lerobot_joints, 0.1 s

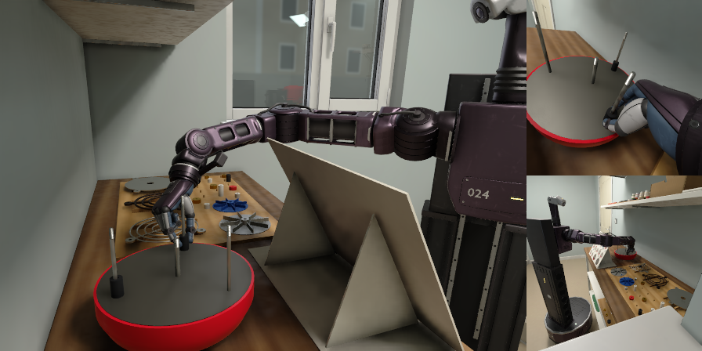R joints 54 92 -63 76 122 -48 -11, 442 -511 88, 7 37 -93, 98 -18 0, 5, tips 13 26 104, 13 50 105, 6 38 53, -9 36 47, -19 35 43. Torso joints 632. Base. Camera 893 -94 375, -85 -47 -25, -49 87 2
{"j1.pos": 54.5, "j2.pos": 91.7, "j3.pos": -62.9, "j4.pos": 76.1, "j5.pos": 121.5, "j6.pos": -47.9, "j7.pos": -10.6, "grip.pos": 7, "thumb_x.pos": 13.3, "thumb_y.pos": 25.8, "thumb_z.pos": 104.0, "index_x.pos": 13.1, "index_y.pos": 49.9, "index_z.pos": 105.2, "middle_x.pos": 5.9, "middle_y.pos": 37.7, "middle_z.pos": 52.9, "ring_x.pos": -8.9, "ring_y.pos": 36.3, "ring_z.pos": 46.8, "little_x.pos": -18.5, "little_y.pos": 35.4, "little_z.pos": 42.6, "t1.pos": 631.7, "forward.pos": 0.0, "left.pos": 0.0, "turn_left.pos": 0.0}

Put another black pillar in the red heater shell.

{"j1.pos": 54.5, "j2.pos": 91.8, "j3.pos": -62.9, "j4.pos": 76.3, "j5.pos": 121.5, "j6.pos": -47.9, "j7.pos": -10.6, "grip.pos": 0, "thumb_x.pos": 13.3, "thumb_y.pos": 31.8, "thumb_z.pos": 102.5, "index_x.pos": 14.6, "index_y.pos": 43.4, "index_z.pos": 103.2, "middle_x.pos": 5.8, "middle_y.pos": 37.7, "middle_z.pos": 52.9, "ring_x.pos": -9.1, "ring_y.pos": 36.5, "ring_z.pos": 46.4, "little_x.pos": -18.3, "little_y.pos": 35.5, "little_z.pos": 42.7, "t1.pos": 631.6, "forward.pos": -0.2, "left.pos": -0.2, "turn_left.pos": 0.0}
